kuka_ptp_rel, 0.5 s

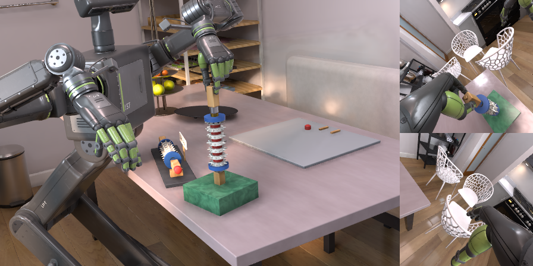R joints 92 111 -63 130 -95 84 -141, 299 -463 267, 0 0 -100, 94 -35 -1, 96, tips 15 -12 123, 21 106 124, 4 106 125, -13 107 122, -28 104 102. L joints 117 17 -84 107 91 -70 51, 384 -84 322, 0 0 -100, -71 70 0, 7, tips 22 -31 124, 15 -63 125, 6 -44 64, -10 -41 57, -22 -40 52. Torso joints 332. Base. Camera 816 -1284 604, -35 89 -30, 93 35 -8

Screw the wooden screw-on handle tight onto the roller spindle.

L: PTP_REL {A1 -1.78, A2 0.84, A3 1.25, A4 -0.49, A5 1.34, A6 1.28, A7 -6.44}
L: GRIP(0.0)
L: SET_thumb({thumb_x -1.1, thumb_y 0.5, thumb_z 0.5})
L: SET_middle({middle_x 0.0, middle_y -0.5, middle_z -1.0})
L: SET_ring({ring_x 0.1, ring_y -1.0, ring_z -1.1})
L: SET_little({little_x -0.4, little_y -0.9, little_z -0.7})
